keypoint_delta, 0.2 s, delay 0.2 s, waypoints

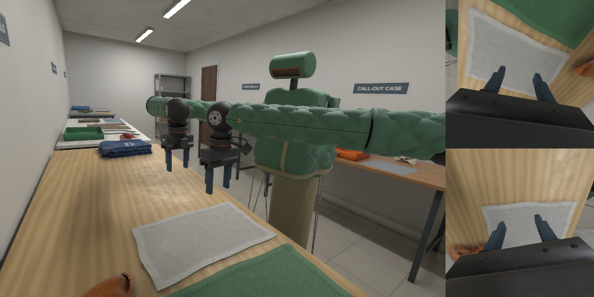R -155 259 744, 0 100 0, 72 0 69, 60. L 1 260 580, 0 100 0, -73 0 -69, 58. Base. Camera 1264, 1 24 97, 100 -6 0

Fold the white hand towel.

R530570500499500508501500492 L520570480499500508501500492 B500500500
